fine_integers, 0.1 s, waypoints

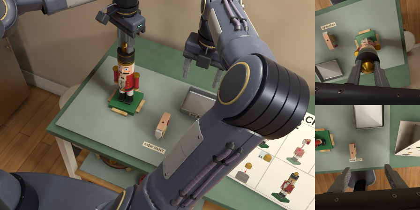R 463 -265 316, 0 0 -100, -18 -98 0, 72. L 560 -28 287, 0 0 -100, 53 85 0, 25. Base. Camera -113 -226 898, 61 7 -79, 21 -97 8
46349,-26452,31596,31293,-2761,-36,7200,55966,-2789,28701,-8584,-30200,-4,2520,0,0,0

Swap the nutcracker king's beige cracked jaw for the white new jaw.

46445,-26478,31593,31284,-2690,-12,7200,55982,-2785,28707,-2362,-31296,-7,19,33,-84,7
